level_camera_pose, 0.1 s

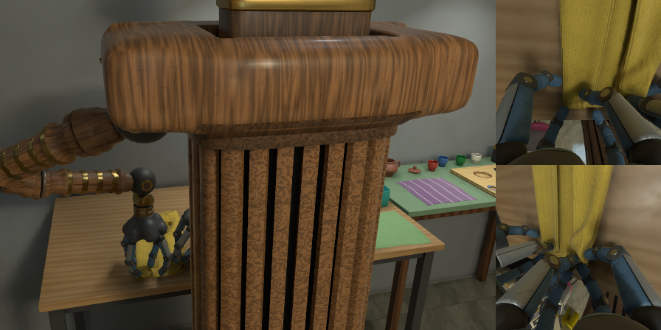R -186 828 1307, -48 87 -14, 79 35 -50, 1, tips 0 -12 180, 30 0 179, 0 8 177, -30 0 179. L -291 842 1276, 0 100 0, 48 0 88, 37, tips 0 15 179, 55 0 179, 0 -42 179, -55 0 179. Base. Camera 872, 1 37 93, 100 -3 0
R454707577452587486579535450001t500500500i500500500m500500500r500500500 L427711569500600500548500588037t500500500i500500500m500500500r500500500 B500500500

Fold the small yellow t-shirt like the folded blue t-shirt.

R454707577452587486579535450000t500503499i499500500m500494497 L428712569500600500548500588038t500501500r499500501
